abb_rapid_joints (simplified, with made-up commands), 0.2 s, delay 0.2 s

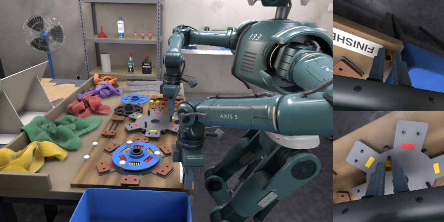R joints 92 16 -101 104 -90 79 -82, 385 -1 77, 0 0 -100, 18 98 0, 14. L joints 98 84 -118 125 79 -72 53, 327 354 30, 1 0 -100, -17 99 0, 14. Torso joints 378. Base. Camera 366 847 455, 4 -91 -40, -100 -5 2
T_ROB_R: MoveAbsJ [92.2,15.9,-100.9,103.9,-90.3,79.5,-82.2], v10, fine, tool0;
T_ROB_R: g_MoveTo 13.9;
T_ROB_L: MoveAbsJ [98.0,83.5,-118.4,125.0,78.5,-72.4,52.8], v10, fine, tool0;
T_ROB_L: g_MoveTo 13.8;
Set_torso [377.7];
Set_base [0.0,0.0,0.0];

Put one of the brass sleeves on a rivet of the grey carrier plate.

T_ROB_R: MoveAbsJ [91.9,15.7,-101.0,103.6,-90.6,79.3,-82.1], v10, fine, tool0;
T_ROB_R: g_MoveTo 0.4;
T_ROB_L: g_MoveTo 0.0;
Set_base [0.0,-0.2,0.0];
